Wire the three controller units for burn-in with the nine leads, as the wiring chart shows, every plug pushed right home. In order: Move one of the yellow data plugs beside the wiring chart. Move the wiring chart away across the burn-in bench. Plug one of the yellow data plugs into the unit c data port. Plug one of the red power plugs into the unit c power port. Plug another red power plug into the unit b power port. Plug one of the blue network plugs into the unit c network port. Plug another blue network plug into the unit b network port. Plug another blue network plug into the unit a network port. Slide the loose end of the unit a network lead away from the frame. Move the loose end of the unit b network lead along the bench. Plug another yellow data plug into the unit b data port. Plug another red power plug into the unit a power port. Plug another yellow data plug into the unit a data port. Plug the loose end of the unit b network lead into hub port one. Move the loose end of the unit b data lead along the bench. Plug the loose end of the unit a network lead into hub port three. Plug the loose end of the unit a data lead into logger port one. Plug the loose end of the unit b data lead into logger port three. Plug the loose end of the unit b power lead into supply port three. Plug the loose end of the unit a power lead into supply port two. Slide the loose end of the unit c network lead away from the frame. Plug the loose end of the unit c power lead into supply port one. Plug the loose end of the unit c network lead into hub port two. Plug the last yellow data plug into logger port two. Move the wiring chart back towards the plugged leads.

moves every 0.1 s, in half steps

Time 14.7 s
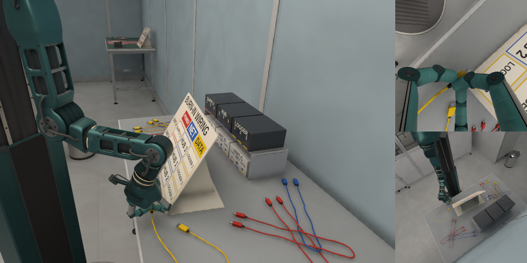C525 R468642411510589545576464554011t500485637i495497631m483510638e414573408

R473502578507532496500t500508494i499500499m512493492
R472502587504526500500t500510493i498499498m513492491
R471504599503518505500t500511492i497498497m514492489
R469504604500514509500i496498496m516491488
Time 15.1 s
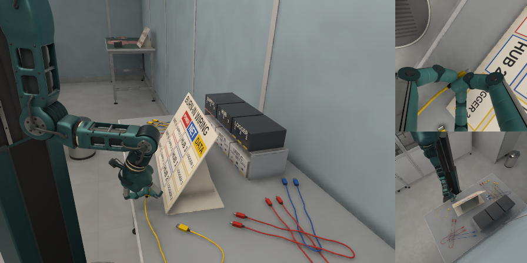C525 R462642430517588544585464540012t500485637i493496629m483510638e404572409

R470504606501512511500t500513491i496498496m517490487
R470504606501512511500
R472506605501512511500i499499500
R475506599500512509500t500512491
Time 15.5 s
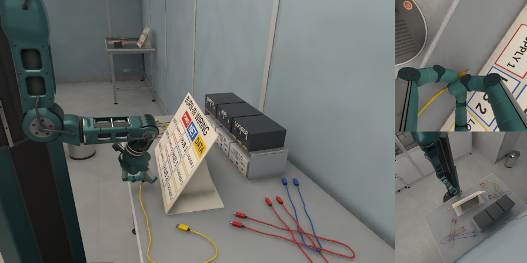C525 R456644452514590542590471532014t500485637i490494626m483510638e405572406

R478508591500510509500
R480512585500508509500
R483514584500508509500
R487516579500506509500
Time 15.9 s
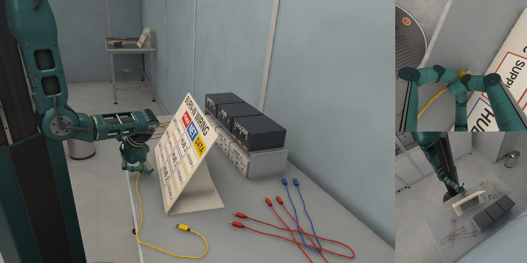C525 R451646469511591539594477526014t500485637i490494627m483510638e411573409

R488518572501506506500
R491522555
R493522533501500502500
R499514514
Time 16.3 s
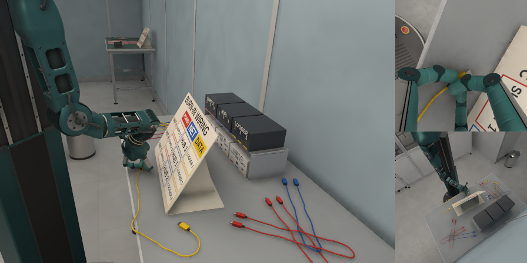C525 R449650479510592539595480524014t500485637i490494627m483510637e417572415

R500504504t500511492i501501501m515491490
Rt500512491i501500500m517490488
Ri500500499
Rt500509493i499500499m513492491
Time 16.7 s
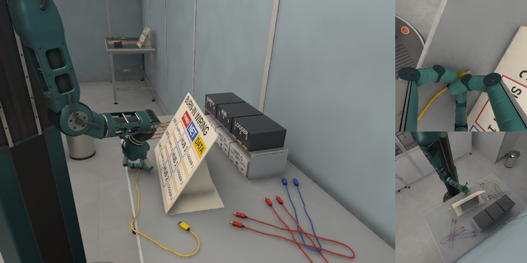C525 R449650479510592539595480524014t500485637i491495626m483510638e418572415

Rt500503498m505497498
Rt500499500i500500501m500500501
Rt500498500i502501501m499501500
Rt500497500i503502501m498501500
Rt500497500m497501499
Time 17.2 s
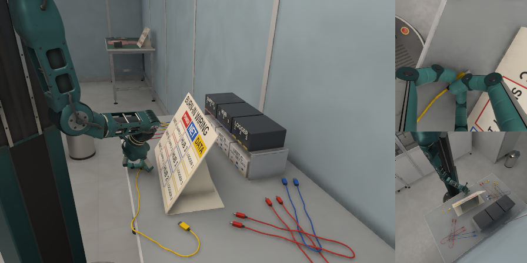C525 R449651479510591539595480524015t500483637i492495627m482511637e418572415

Rt500495500i508505503m495503500
Rt500493500i519511507m491505500
Rt500496499i523513507m491505499
Ri519511506m492505499
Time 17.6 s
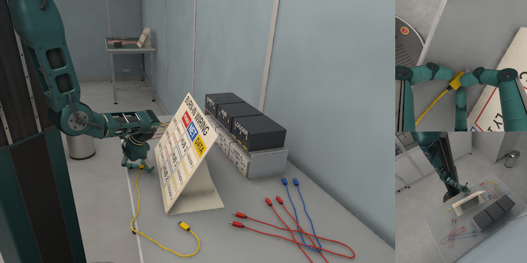C525 R449650479510591539595480524026t500477637i510506633m475515636e418572415

Ri512507504
Rt500501500
R499500498m498501501
R498490492
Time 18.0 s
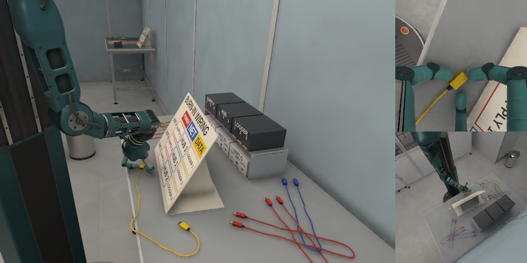C525 R449650479510591539595480524034t500478636i518511636m471517636e418572415

R496480484i501501500m500500501
R494466476m503498501
R490460473m506497500
R493472483m506496500
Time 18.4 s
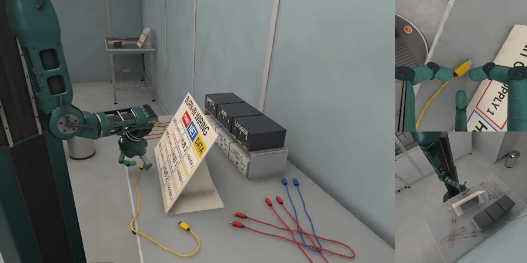C525 R448643474510591539595480524033t500478637i519511636m474515637e414573411

Rm506497500
Rm505497500
hold
hold
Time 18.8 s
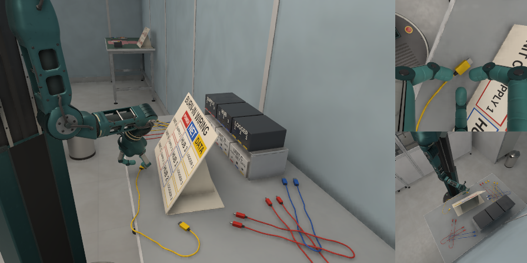C525 R448643474510591539595480524028t500478637i519511636m480512636e413573410

hold
R525460509501526502500t500493500i506503500m495503500
R551420516502550504500t500488502i511506503m490506503
R561398517504562507500t500488504i510506504m490506504
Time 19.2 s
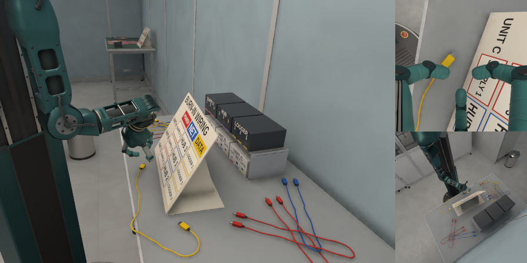C525 R454633476517591537598481502043t500470638i526515638m474515638e413573410

R556396511505562509500
R549394503505562513500i503502502
R541396496504560516500
R534398491505560518500t500501499
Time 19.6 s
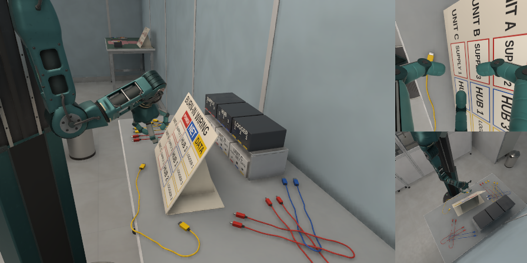C525 R464611476523592531591491459053t500465641i530517640m470517640e416573412

R527400486505558522500t500500499
R520406483504558525500
R519412481503556528500t500499501
R517420480502554530500t500500501
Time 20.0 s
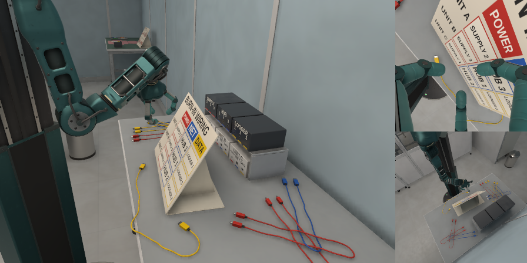C525 R469592472517595525567508426053t500465640i530517640m470517640e421572415

R519428481502554533500
R523438483501552536500
R528444485499550537500
R537454489498548539500
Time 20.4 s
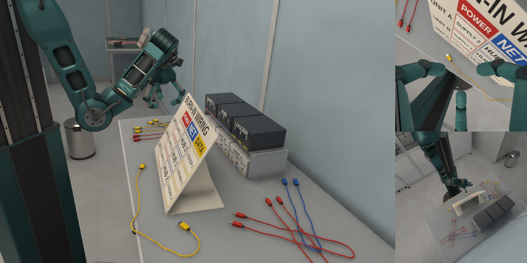C525 R473579469500598522532521408053t500465641i530517640m470517640e432570419

R549462494498548539500
R567468498499548541500
R580474501497546542500
R595484500495546541500
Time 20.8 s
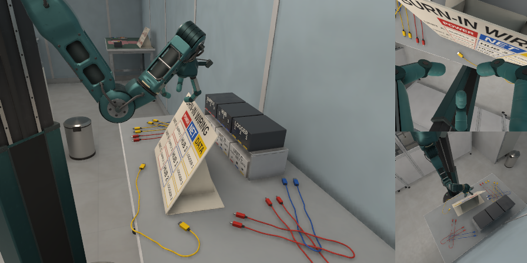C525 R487573469478595524493523403053t500465641i530517640m470517640e447564421

R606496498492544540500
R600516497492538536500
R583538495491532530500
R538558498495518516500
